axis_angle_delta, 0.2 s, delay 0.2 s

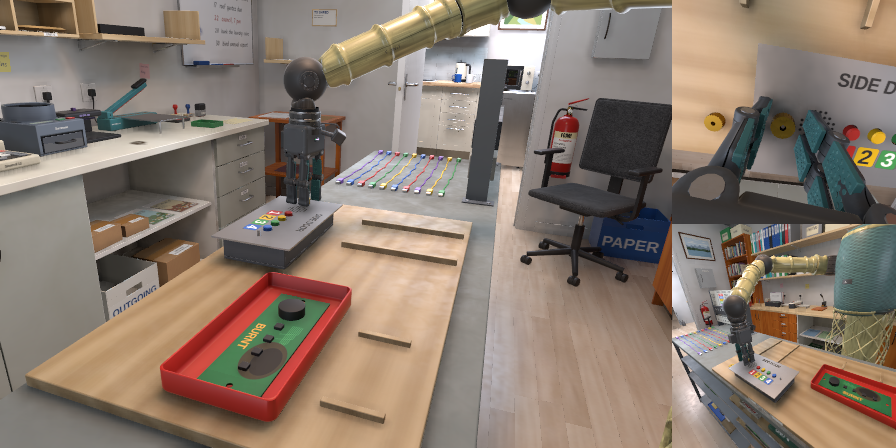R 870 -36 88, 0 1 -100, -19 98 1, 37. Camera 235 671 367, 57 -74 -34, -78 -62 3

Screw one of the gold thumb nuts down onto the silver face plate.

position: 0.0 0.0 -0.1; rotation: -0.01 -0.01 1.00 24.5
